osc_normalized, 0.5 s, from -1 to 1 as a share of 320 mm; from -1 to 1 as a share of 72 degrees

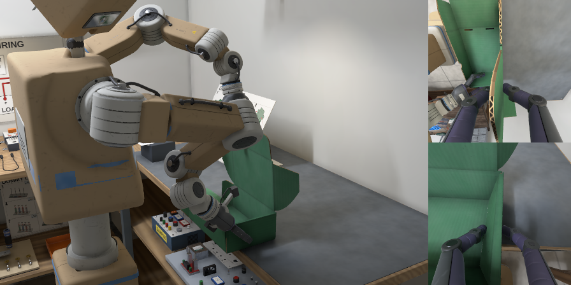R 385 -115 33, 70 4 -71, 4 -100 -2, 22, tips 0 -31 147, 0 8 147. L 465 36 238, 3 -30 -95, 100 1 3, 0, tips 0 11 145, 0 -2 144. Base. Camera -186 -1086 659, 42 85 -30, 89 -45 -2

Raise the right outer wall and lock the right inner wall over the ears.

[-0.012, -0.006, 0.004, -0.002, -0.004, -0.006, 0.88, 0.000, 0.000, 0.000, 0.000, 0.000, 0.000, 0.021, -0.005, -0.020, 0.001, 0.019, 0.000, 1.00, 0.000, 0.000, 0.000, 0.000, 0.000, 0.000, 0.000, 0.000, 0.000]
